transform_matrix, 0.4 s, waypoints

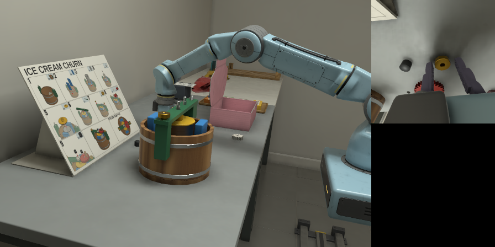R 731 -139 23, 0 0 -100, 15 -99 0, 40. Base. Camera 320 1040 407, 26 -92 -28, -95 -29 7
matrix: 0.989 0.148 0.001 0.731 0.148 -0.989 -0.003 -0.139 0.001 0.003 -1.000 0.023; gripper: 0.040
base: 0.000 0.000 0.000

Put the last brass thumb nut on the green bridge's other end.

matrix: 0.990 0.141 -0.001 0.731 0.141 -0.990 -0.001 -0.142 -0.001 0.001 -1.000 0.014
base: 0.000 0.001 0.000
